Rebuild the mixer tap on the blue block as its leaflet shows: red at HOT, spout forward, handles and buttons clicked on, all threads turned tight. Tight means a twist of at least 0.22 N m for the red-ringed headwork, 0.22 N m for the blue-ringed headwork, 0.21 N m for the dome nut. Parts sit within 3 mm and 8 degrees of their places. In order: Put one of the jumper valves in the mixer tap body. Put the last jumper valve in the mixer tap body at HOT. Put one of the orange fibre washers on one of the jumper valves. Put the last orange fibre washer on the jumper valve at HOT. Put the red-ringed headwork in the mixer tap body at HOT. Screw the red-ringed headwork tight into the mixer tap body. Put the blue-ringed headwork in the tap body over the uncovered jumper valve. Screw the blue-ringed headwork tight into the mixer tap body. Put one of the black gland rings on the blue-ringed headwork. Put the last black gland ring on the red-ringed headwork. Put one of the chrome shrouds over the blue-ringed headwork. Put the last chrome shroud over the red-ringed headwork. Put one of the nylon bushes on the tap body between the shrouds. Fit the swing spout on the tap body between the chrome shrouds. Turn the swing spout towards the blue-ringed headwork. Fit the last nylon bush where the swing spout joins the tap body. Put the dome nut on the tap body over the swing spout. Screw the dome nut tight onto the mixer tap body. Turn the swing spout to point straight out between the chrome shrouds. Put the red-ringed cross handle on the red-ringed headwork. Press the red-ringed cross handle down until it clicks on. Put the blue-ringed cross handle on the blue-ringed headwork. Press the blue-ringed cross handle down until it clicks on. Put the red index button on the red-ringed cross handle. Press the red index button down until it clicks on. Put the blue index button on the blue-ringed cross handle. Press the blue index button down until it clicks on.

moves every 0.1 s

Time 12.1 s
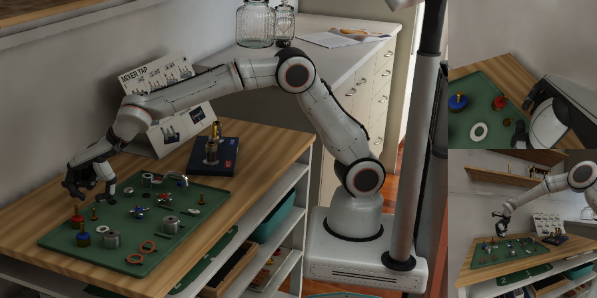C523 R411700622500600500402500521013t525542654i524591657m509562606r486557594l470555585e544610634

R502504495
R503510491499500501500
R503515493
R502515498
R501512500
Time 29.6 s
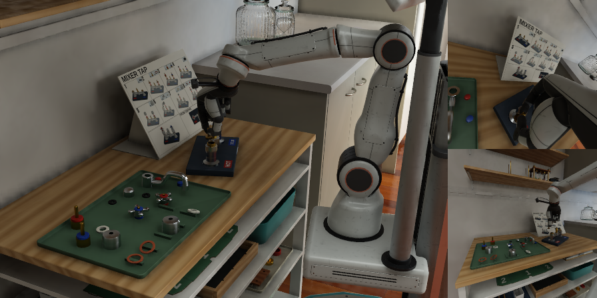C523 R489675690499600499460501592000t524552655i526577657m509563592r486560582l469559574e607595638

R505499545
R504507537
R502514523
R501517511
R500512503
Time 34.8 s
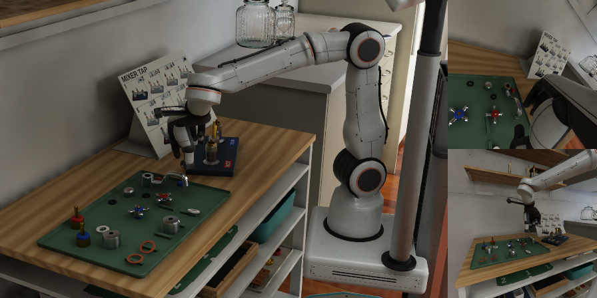C523 R470680638499600501464498593027t523533655i523600657m509561605r486557594l470555585e586594638

R484507452498501500500
R484508452
R484508452
R484509453499501500500
R484510453
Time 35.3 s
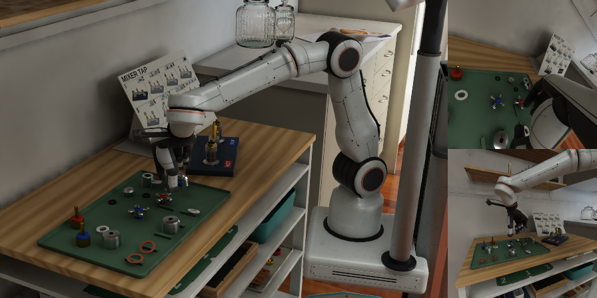C523 R462684611499600501466499594027t523533655i523600657m509561605r486557594l470555585e571598629

R484510452
R484510454499500500500
R485512454499501500500
R485513454
R485514455
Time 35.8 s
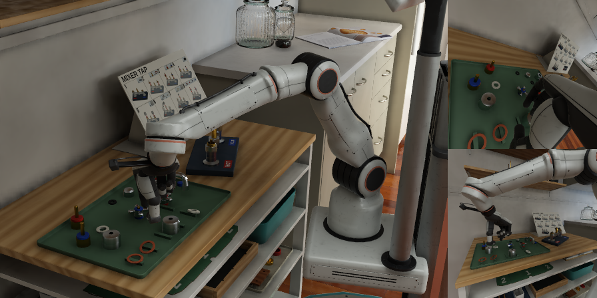C523 R454691585500600501468499595027t523533655i523600657m509561605r486557594l470555585e555608615

R485516457
R487518462499500501500
R490519469
R494519481
R497518492498500500500
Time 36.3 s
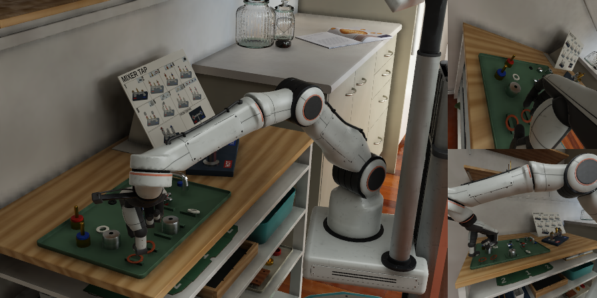C523 R449701568500600501468499595027t523533655i523600657m509561605r486557594l470555585e545620602

R499510498
R500502501499500501500
R501498501
hold
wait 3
R501499502
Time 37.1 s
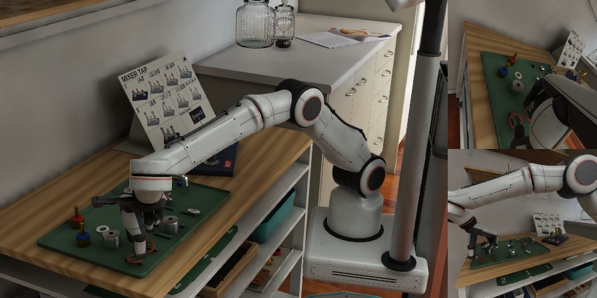C523 R449703568499600500468500595027t523533655i523600657m509561605r486557594l470555585e545620602

hold
hold
hold
R503509501500504500500
R504520501500507500500
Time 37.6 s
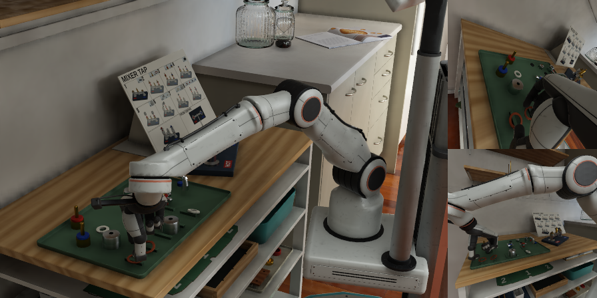C523 R450706568499600500472500596027t523533655i523600657m509561605r486557594l470555585e544621602

R503522500500505500500
R502515500500502500500
R501506501
hold
hold
hold
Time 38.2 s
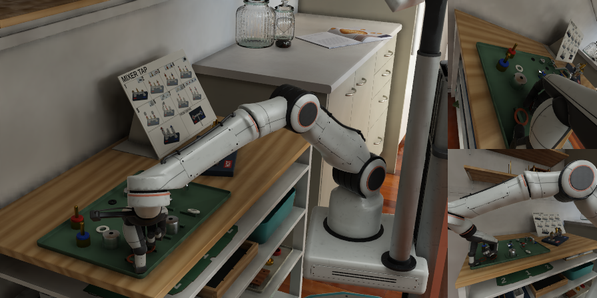C523 R450712568499600500475500597027t523533655i523600657m509561605r486557594l470555585e542623600

Rt501507500i500495500
hold
Rt501506500i501495500
Ri501495500
Rt500499499i501498499m500500499r500500499l500500499
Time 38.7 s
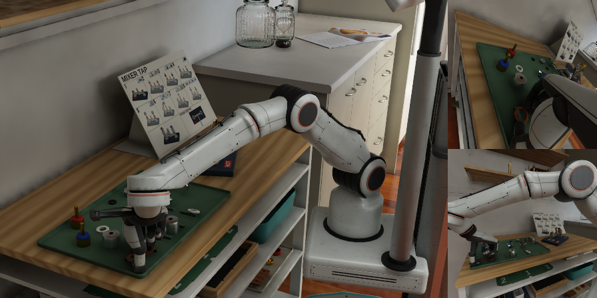C523 R450712568499600500475500597018t524538655i524595657m509561605r486557594l470555585e542623600

Rt499500498i500497498m500500496r500500496l500501497
R501497500m500499495l501500496
R501493500t500503500i500498500m500500495r500500496l501501496
R501489501m500500496r500500496l500501497
R502487501m500501497r500501497l500501497
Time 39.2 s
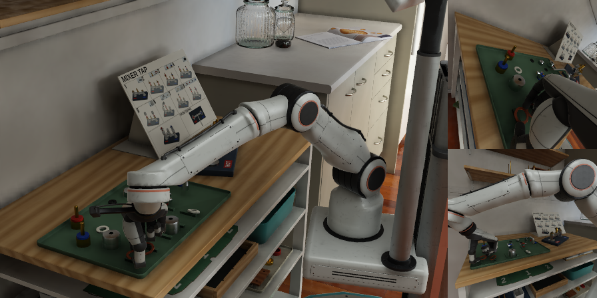C523 R450709568499600500475500597018t524538655i524594657m509561599r486557588l470557579e543623601

R501489501m500501498r500501498
R501494500r499502498
hold
hold
R501499501
R502494504
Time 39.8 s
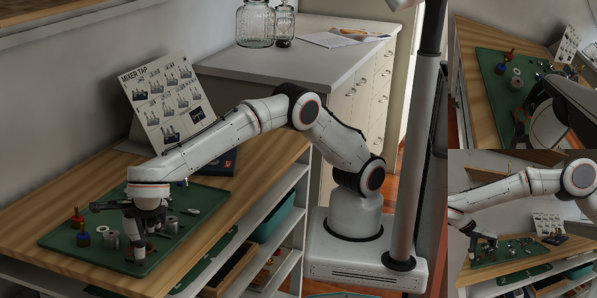C523 R450707568499600500475500597019t524538655i524594657m509562597r486559586l470557578e543622601

R503486510
R506480521
R510478534
R513478543
R515479548
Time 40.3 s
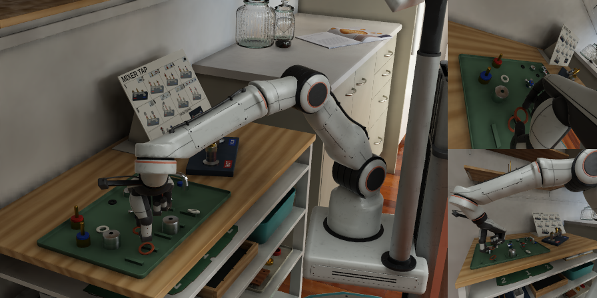C523 R453698582499600499475500597019t524538655i524594657m509562597r486559586l470557578e550612610

R515481550t501503499i500497499m500500499
R515483550m500500498r500500499l500500499
R515485551t501504499i501496499r500501498
R515485551m500500497r500501497l500501498
R515486551m500501497r500501497l501501498
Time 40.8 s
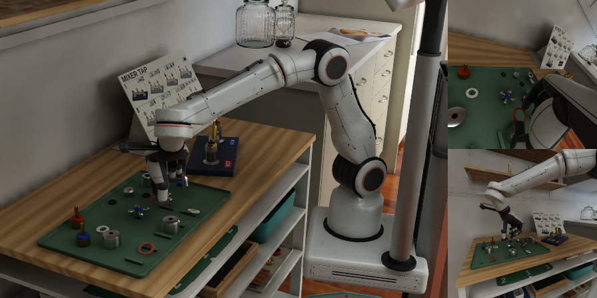C523 R460689609499600499475501597016t525540654i525592656m509562595r486559584l469557576e564601625

R515487551t500503499i500496499m500501497l501501498
R515488552r500501498
R515488552
R514488551t500504499
R514489552501499500500
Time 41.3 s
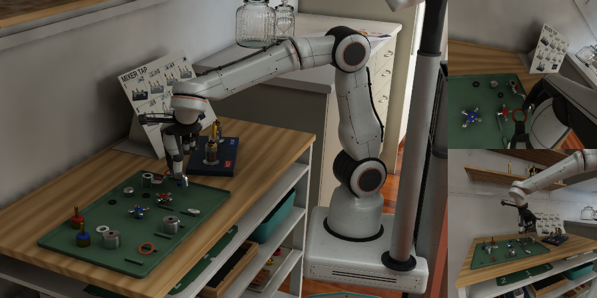C523 R467683637499600499475501597016t524540655i524592657m509563592r486560582l469558574e578596636

R515490552
R516490553
R515490552
R515491552
R515492552
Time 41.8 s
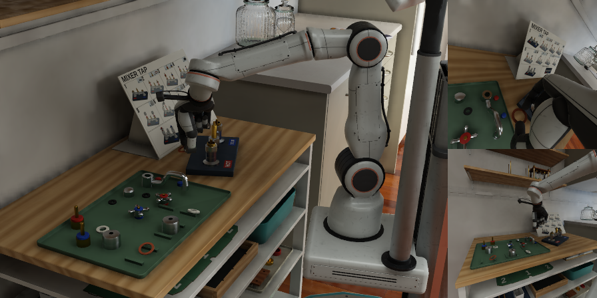C523 R474678666499600499473501596016t524540655i524592657m509563592r486560582l469558574e590594641

R514492552
R514493553
R514494552
R515494553
R515495553502500500500
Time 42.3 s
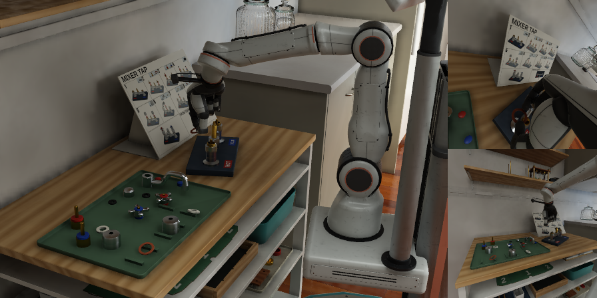C523 R481675695499600499473501596016t524540655i524592657m509563592r486560582l469558574e594594641

R515496553
R514497553
R514499552
R515501552
R515504553
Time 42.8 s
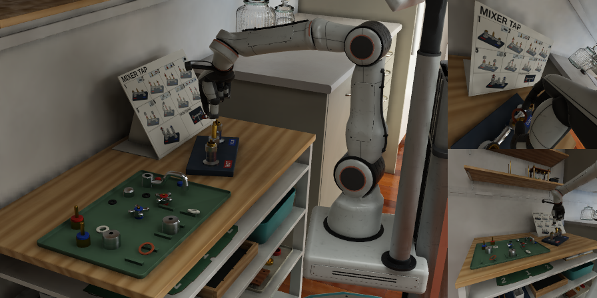C523 R488674723500600499473501596016t524540655i524592657m509563592r486560582l469558574e591594643

R514507552
R513512548
R511518541
R507521528
R504522515
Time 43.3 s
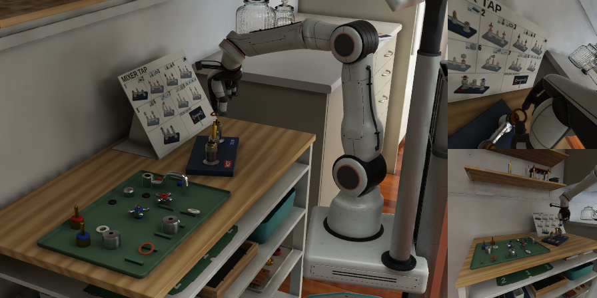C523 R493682747500600499473501596016t524540655i524592657m509563592r486560582l469558574e584595650

R502517506
hold
R500501499
Rt501503499i500498499
Rt501502499m500499502r500499502l501499501
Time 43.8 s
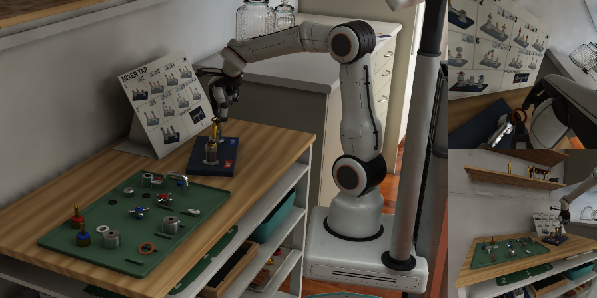C523 R494686748499600500473499596016t524540655i524592657m509563592r486560582l469558574e583595651

Rm500499503r500499503l501499502
Rm500499503l501499503
Rm500500502r500500502
R499500499
hold
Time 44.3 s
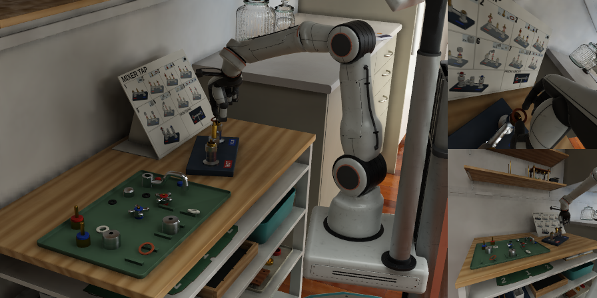C523 R493687748499600501473499596016t525539655i524592657m509562596r486559586l470557577e583595651

hold
R501499500
R501499500500500501500
R503499500499499508500
R505499500499499514500
R506498501499500518500
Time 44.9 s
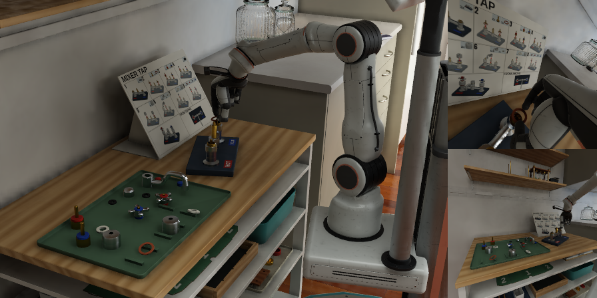C523 R494686748486599499473497596016t525539655i524592657m509562596r486559586l470557577e586595649

R505499501499500517500
R504499501499500511500t500503499m500500501
Rt500504499i500497499m499500500r500500499
Rm500500499l500501499
Rt500503499
R500500499
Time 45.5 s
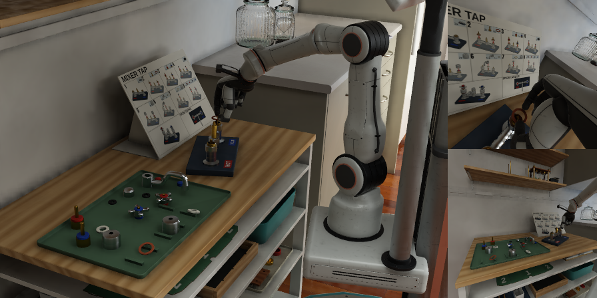C523 R494686749473596497473495596016t524540655i524592657m509562595r486559585l469558577e590594646

R500505499m500500501l501499501
R500510498r500500501
R500511499
R500509499
R501508500
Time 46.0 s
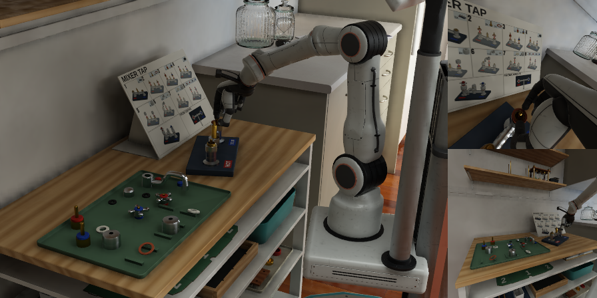C523 R494690748473596497473495596016t524540655i524592657m509562596r486559586l470557578e589594647

R501507500
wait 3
Rt500501500i500499500
Rt500500501i500499500
Rt500499500i500501500
R500499500t500498500i500502500
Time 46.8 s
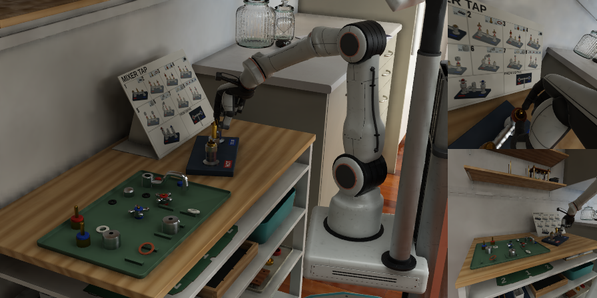C523 R494692748473596497473495596016t524540655i524592657m509562596r486559586l470557578e589594648

R500491500t500497500i500503500
R499481498t499496500i499505500m500500502r500500501l500500501
R498471489501501500500t499495500i499507500m500499505r500498504l500499502
R495468479500501499500m500499507r500498505l500499505
R491472466500502498500m500500506r500498504l501499505
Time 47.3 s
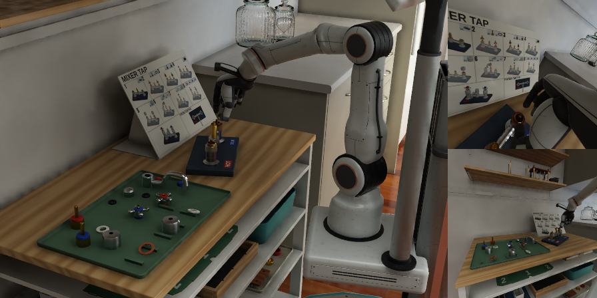C523 R493682744473596498474495596025t523534655i523600657m509561601r486557589l469556580e593594643

R488480456500502497500t500499500m500500504r499500503l500500502
R486488451500502497500r499500503l500500502
R486493450499502498500m500500501
R486496449499502498500
R486498448499502497500
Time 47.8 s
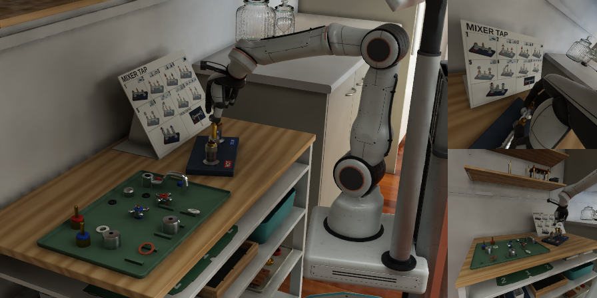C523 R487675718477597501479494598027t523533655i523601657m509562605r486557593l469556584e602594637

R486500448499502497500
R486502449498502497500
R486503449498502497500
R485503449498501497500
R485504448498502497500
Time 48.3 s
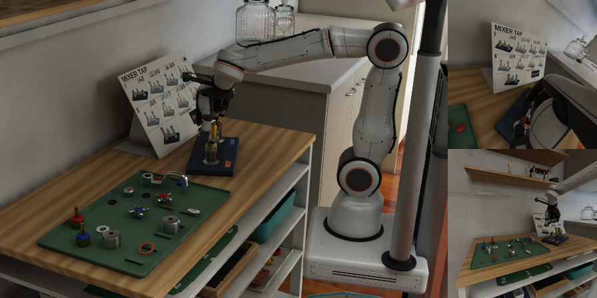C523 R480675690481598502484495599027t523533655i523601657m509562605r486557593l469556584e603594639

R486505448498502497500
R486506449498502497500
R486507449498502497500
R486507450498502497500
R486507449498502497500
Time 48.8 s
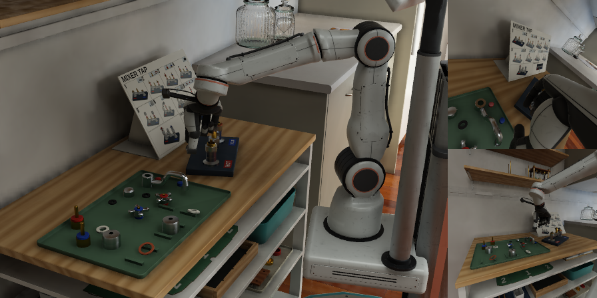C523 R474678662486599502489496599027t523533655i523601657m509562605r486557593l469556584e592594641

R486508449498502497500
R486509449498502497500
R486509450498502497500
R486509450498502497500
R487510450498502497500
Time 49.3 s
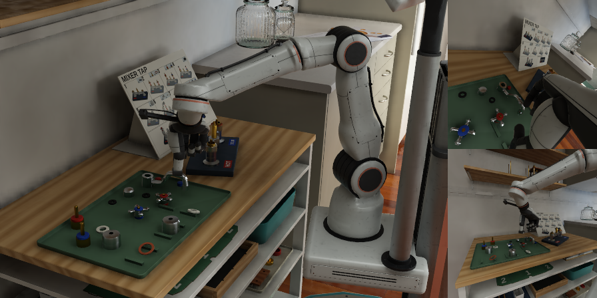C523 R467682634491600502494497600027t523533655i523601657m509562605r486557593l469556584e575596634

R487511449498502498500
R487511449498502498500
R487511450498502498500
R487513451498502498500
R487514451499502498500
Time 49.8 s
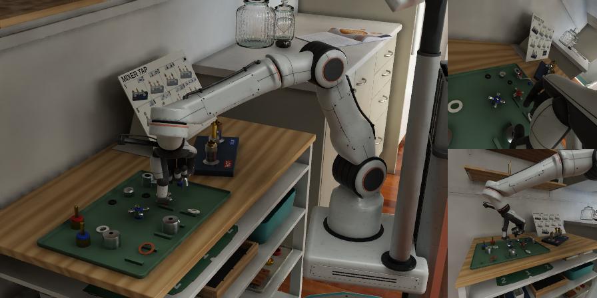C523 R461688607495600501499499600027t523533655i523601657m509562605r486557593l469556584e559604622

R487515452499502498500
R487517453498502498500
R489518458498501498500
R491519465498501499500
R495520478
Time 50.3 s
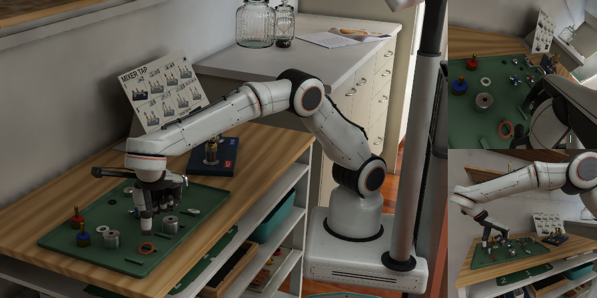C523 R456697583499600501503499600027t523533655i523601657m509562605r486557593l469556584e545617607

R498519489
R499511497
R500503500499499500500
hold
hold
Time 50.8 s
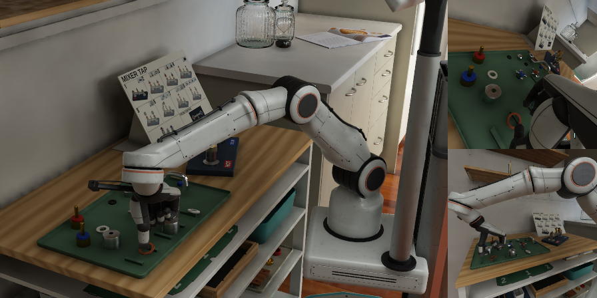C523 R455703580499600500502500600027t523533655i523601657m509562605r486557593l469556584e543620605

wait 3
R501499501
hold
hold
R501489501
R501481501
R502485501
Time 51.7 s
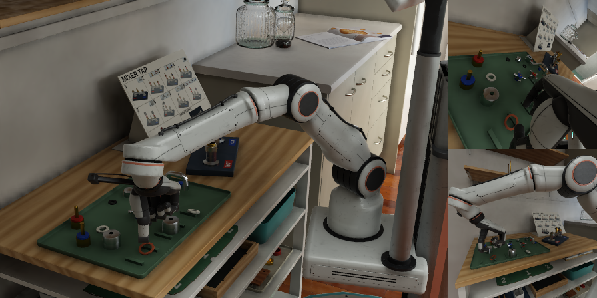C523 R455698580499600500502500600027t523533655i523601657m509562605r486557593l469556584e544619606

hold
hold
hold
hold
Rt518509504i500511504m499500508r500500502
Rt552535499i501543510m498515545r500500524l501499509
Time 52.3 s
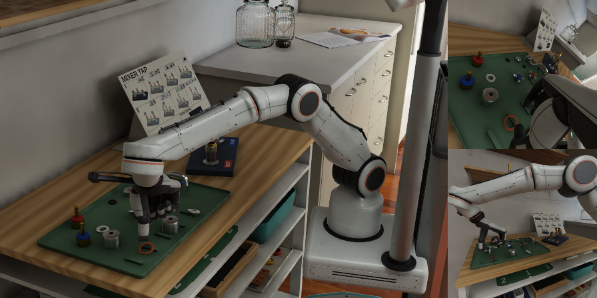C523 R455698580499600500502500600026t527534656i523603658m509561607r486557594l469556584e544619606

Rt567562483i504577498m496575572r495538569l495512543
Rt551581462i512584477m498638541r488611565l481559562
Rt509581449i511551477m499636490r490639521l468606532
Rt488554464i510519486r495606476l478599496
Rt485524484i505507493m501516488r501532483l493552481
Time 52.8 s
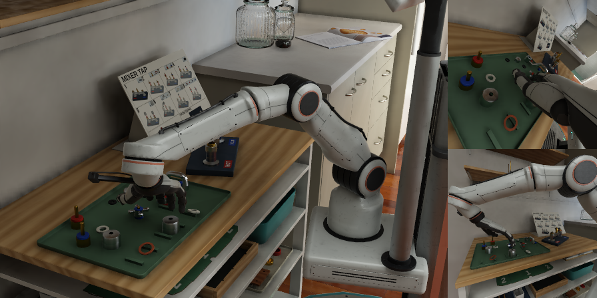C523 R455698580499600500502500600043t591640609i535697644m506711651r475692652l441653638e544618606

R501499500t493502501i498492509m500488510r501503497l501517487
Rt495479515i487449534m499431530r501470517l502496503
Rt484459519i487399540m500374500r505403514l509445519
Rt467442511i494387521m503376452r509370465l521396495
Rt455441493i499425502m504425433r509401430l522402454
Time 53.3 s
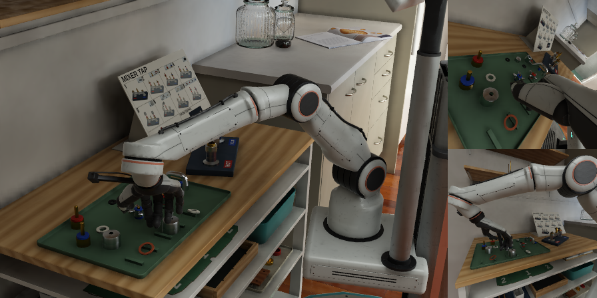C523 R455698580499600500502500600000t565606626i524605683m506584654r481594660l461608646e544619606

Rt468459491i500470496r504462436l506448442
Rt483480493r501496473l506488465
Ri500497499m500497495r500500492l505500491
R501498501t498498498i500496499m500500494l502500495
R501493501t497497498i501493498l502501496
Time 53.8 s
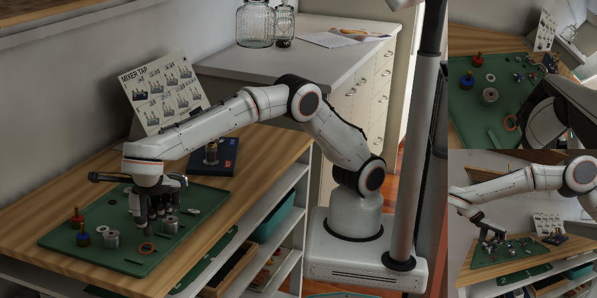C523 R455698580499600500502500600000t533566616i523573678m509561608r485557595l468554588e544619606

R501489501500499500500i501493498m500501498
R501490500500494500500t498498499i501496499
R501495500500488500500
R501497501500484500500
R501497501500483500500m500500499
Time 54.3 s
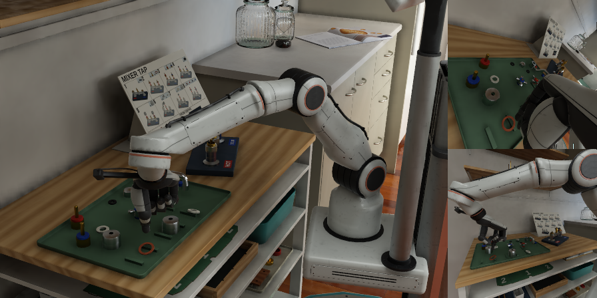C523 R455695580500600500487500599000t530563614i525567677m509562606r486557594l468555585e548615608

R501496500500482501500
R501497500500482501500
R501497501500482501500
R500498501499482500500
R500498501499483500500
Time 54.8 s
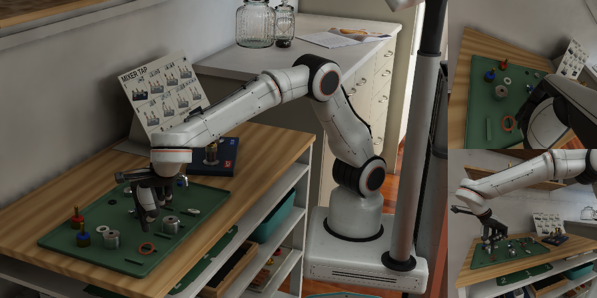C523 R455694580500600500453500588000t530563614i525567677m509562605r486557594l468555585e556607613

R500499501500483501500
R500500501500482501500
R501500501499482501500
R501500501499482501500
R501500501500482501500
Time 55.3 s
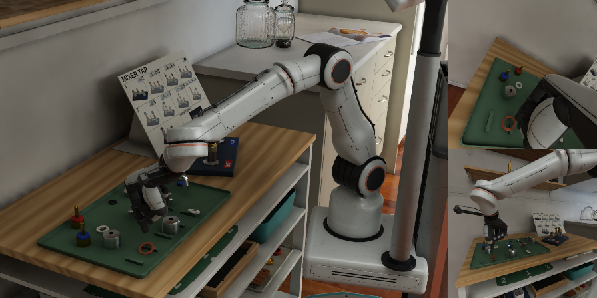C523 R455694580499600500427500568000t530563614i525567677m509562605r486557594l468555585e564602619

R500500501500482500500
R500500501499483500500
R500500501499483501500
R501500501499482501500
R501500501500482500500
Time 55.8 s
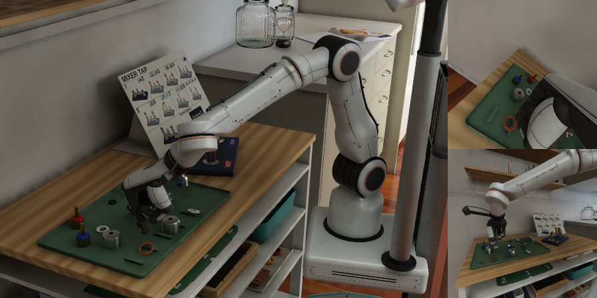C523 R454695580500600500408500539000t530563614i525567677m509562605r486557594l468555585e570599625

R500500501500482500500
R500500501499482501500
R501500501499482501500
R501500501499483500500
R501501501499483500500
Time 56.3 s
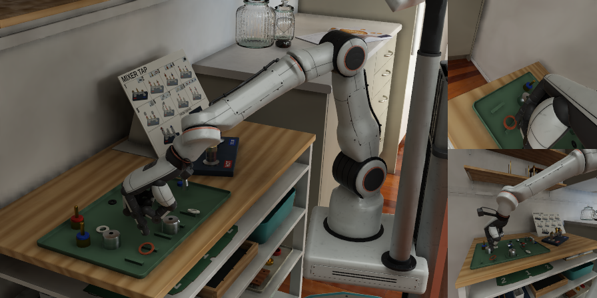C523 R454696580500600500400500506000t530563614i525567677m509562605r486557594l468555585e574597630

R500501501499482500500
R500500502499482500500
R500500501499482500500
R501500501499482500500
R501501501499483500500
